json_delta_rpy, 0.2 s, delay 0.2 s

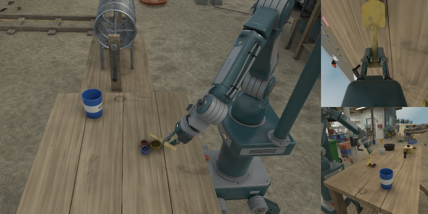R 428 277 105, 51 -18 -84, -82 17 -54, 15. Base. Camera 554 857 729, -12 -77 -63, -99 10 6

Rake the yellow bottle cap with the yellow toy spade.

{"arm": {"position": {"x": -0.6, "y": -0.8, "z": 5.8}, "grip": 0.00}}
